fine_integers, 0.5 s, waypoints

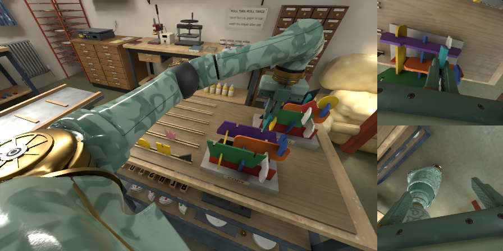R 354 -290 293, 0 0 -100, 0 -100 0, 110. L 568 152 236, 1 0 -100, 43 -90 1, 6. Base. Head 46 41. Camera 118 61 521, 52 54 -66, 72 -69 0
35389,-28952,29268,-31414,-2,14,11000,56771,15193,23575,30597,6887,71,565,0,0,0,8028,7145

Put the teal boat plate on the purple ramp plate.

35386,-28964,29268,-31415,-2,4,11000,56683,15120,22548,30598,6890,73,0,6,4,3,8026,7145
